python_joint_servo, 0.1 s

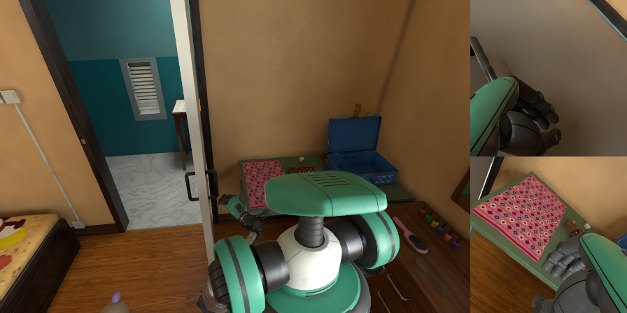R joints 4 23 12 139 20 -98 15, 413 -297 262, 9 -1 -100, 99 -14 9, 34, tips 15 22 124, 21 72 125, 4 72 125, -12 72 122, -28 75 109. L joints 20 12 -50 99 -78 -75 82, 546 84 249, 81 37 -45, -41 -18 -90, 6, tips 15 -37 124, 21 -57 126, 4 -57 126, -13 -58 122, -28 -60 109. Torso joints 303. Base. Camera -306 304 1080, 80 -26 -54, -32 -95 -3
right.servo_j([0.066, 0.400, 0.205, 2.427, 0.351, -1.714, 0.267])
right.gripper.move(0.034)
right.move_thumb(0.015, 0.022, 0.124)
right.move_index(0.021, 0.072, 0.125)
right.move_middle(0.004, 0.072, 0.125)
right.move_ring(-0.012, 0.072, 0.122)
right.move_little(-0.028, 0.075, 0.109)
left.servo_j([0.346, 0.202, -0.870, 1.731, -1.366, -1.302, 1.427])
left.gripper.move(0.006)
left.move_thumb(0.015, -0.037, 0.124)
left.move_index(0.021, -0.057, 0.126)
left.move_middle(0.004, -0.057, 0.126)
left.move_ring(-0.013, -0.058, 0.122)
left.move_little(-0.028, -0.060, 0.109)
torso.move(0.303)
base.move(0.000, 0.000, 0.000)

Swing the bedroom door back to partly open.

right.servo_j([0.061, 0.398, 0.205, 2.433, 0.348, -1.711, 0.268])
right.gripper.move(0.035)
right.move_thumb(0.015, 0.022, 0.125)
right.move_index(0.021, 0.072, 0.126)
right.move_little(-0.027, 0.075, 0.109)
left.servo_j([0.319, 0.273, -0.805, 1.784, -1.323, -1.284, 1.428])
left.move_thumb(0.015, -0.036, 0.124)
left.move_index(0.021, -0.058, 0.126)
left.move_middle(0.005, -0.058, 0.125)
left.move_ring(-0.013, -0.059, 0.122)
